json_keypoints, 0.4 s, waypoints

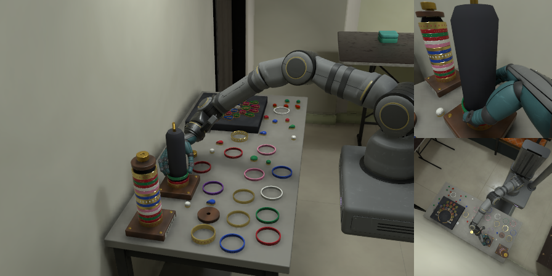R 610 25 62, -22 71 -66, 92 38 10, 51, tips 14 8 105, 18 69 105, 3 74 106. Base. Camera 262 980 709, 23 -85 -48, -97 -24 -4
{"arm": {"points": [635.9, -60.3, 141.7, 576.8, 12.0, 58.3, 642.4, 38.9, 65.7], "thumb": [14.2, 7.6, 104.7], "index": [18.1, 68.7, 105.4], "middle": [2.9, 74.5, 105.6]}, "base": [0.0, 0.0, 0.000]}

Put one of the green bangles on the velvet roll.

{"arm": {"points": [635.4, -60.4, 135.4, 574.9, 11.1, 51.6, 643.4, 39.2, 59.2], "thumb": [14.3, 6.6, 104.7], "index": [18.2, 71.1, 105.5], "middle": [2.9, 76.8, 105.8]}, "base": [0.1, 0.0, 0.001]}
